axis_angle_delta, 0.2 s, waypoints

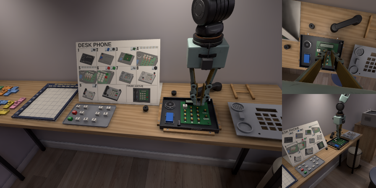R 386 -625 74, 0 0 -100, -100 0 0, 17. Camera 480 -83 520, 21 -77 -61, -98 -18 -11

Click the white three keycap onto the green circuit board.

position: 0.0 0.0 -1.2; rotation: 0.39 -0.72 -0.58 0.1; gripper: 0.0
